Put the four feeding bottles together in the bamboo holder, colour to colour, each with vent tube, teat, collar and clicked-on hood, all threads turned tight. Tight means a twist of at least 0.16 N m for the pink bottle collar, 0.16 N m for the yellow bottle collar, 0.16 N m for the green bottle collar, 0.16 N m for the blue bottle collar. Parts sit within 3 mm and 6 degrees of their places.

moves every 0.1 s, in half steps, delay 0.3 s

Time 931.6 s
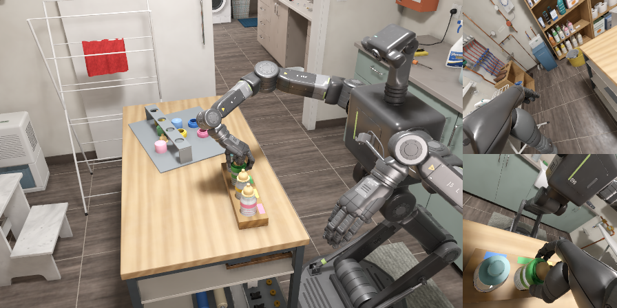C534 R502708543500600501597500477049t512514624i526576624m506579624r490543556l478542551e529642595 L563657407499600500589500545096t515512623i521394624m504394625r487393622l472396602e644650386

hold
Rt505551480i497476494m501476492
hold
R501504504t502533492i498485498m500485497
R501500502t500506500i499497500m499497500
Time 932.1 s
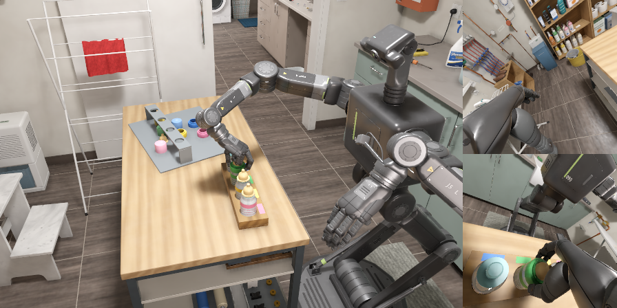C534 R501708542500600501596500471049t515513624i525577625m505578624r490543556l478542551e529643597 L563658406500600500589500545096t515512623i521394624m504394625r487393622l472396602e644650386

R500496500t500499500i499501500m499500500
R500494500t501498500i500501500m499501500
R501492502t501499500i500502500m500502500
R501492502t500499500i500502500m500502500 L501498504
R501484502500498500500t500493499i499507500m500507500r500498502l500499502
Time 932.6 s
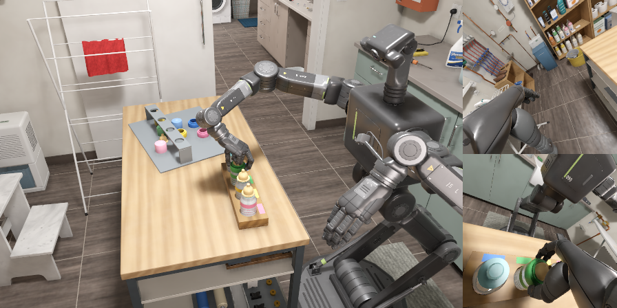C534 R502708542500600501596500471053t514511625i525578625m505580625r490543556l478542551e529643597 L563657406500600500589500545096t515512623i521394624m504394625r487393622l472396602e644650386

R501466502500490500500t500491499i499512500m501512500r500499504l500499503
R499452509500478500500i499511500m501511500r500498507l501498506
R492454524500458500500t500496500i499506500m501506500l501499503
R484468542500442500500t500500501m501500500r500500504e498482477
R475488560500434500500r500500502l500500502e497490482
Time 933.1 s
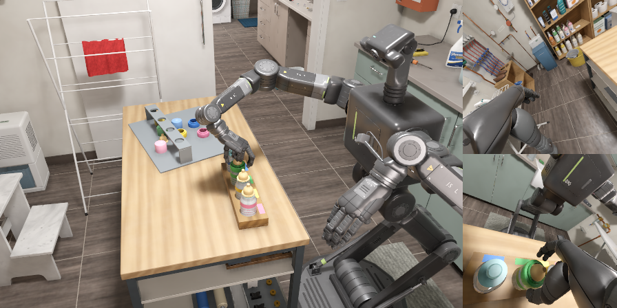C534 R501704543500600501596500474066t515505624i524586625m505587625r490542558l478541552e529641597 L563657407500600500589500545096t515512623i521394624m504394625r487393622l472396602e644650386

R472504574500430500500r500500502e500494496
R469516584500430500500r500500502e500490500
R468520587500432500500r500500502l500500502e505486509
R466518587502430499500r500499501
R469520588503430501500r500499501
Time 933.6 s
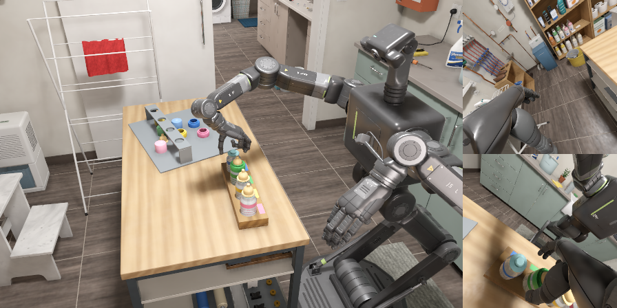C534 R496699555499600500596501527075t515502625i523592625m506592625r490541564l478540557e529637594 L563657407500600500589500545096t515512623i521394624m504394625r487393622l472396602e644649386

R467520589501430502500
R467522589501432502500l501499501
R466522587500432500500
R466522587500430500500
R466520587501430502500
